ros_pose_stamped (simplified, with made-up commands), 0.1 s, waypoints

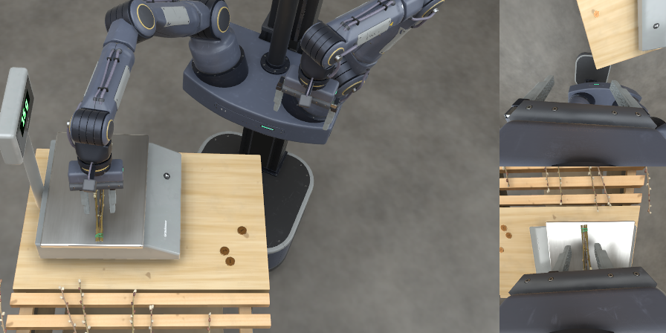R 695 -174 178, 23 13 -96, 48 -87 0, 44. L 351 162 317, 0 0 -100, 0 -100 0, 110. Camera 1282 260 1423, -55 -11 -82, -37 92 12
right_pose: {position: {x: 0.6949, y: -0.1745, z: 0.1778}, orientation: {x: -0.960, y: -0.248, z: -0.129, w: 0.032}}
right_gripper: {position: 0.0443}
left_pose: {position: {x: 0.3512, y: 0.1623, z: 0.3168}, orientation: {x: -1.000, y: 0.000, z: 0.001, w: 0.000}}
left_gripper: {position: 0.1100}

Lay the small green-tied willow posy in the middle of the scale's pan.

right_pose: {position: {x: 0.6657, y: -0.1749, z: 0.2174}, orientation: {x: -0.960, y: -0.246, z: -0.128, w: 0.032}}
left_pose: {position: {x: 0.3510, y: 0.1631, z: 0.3168}, orientation: {x: -1.000, y: 0.000, z: 0.001, w: 0.000}}
